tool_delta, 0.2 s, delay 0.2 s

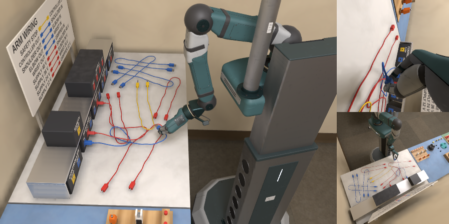R -15 932 940, -58 69 42, -60 -3 -80, 2, tips 14 35 124, 16 59 125, 7 44 63. Base. Camera 1814, 1 66 75, 100 -1 0

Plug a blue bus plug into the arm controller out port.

R491523467495504500498t505533485i507467483m500500501
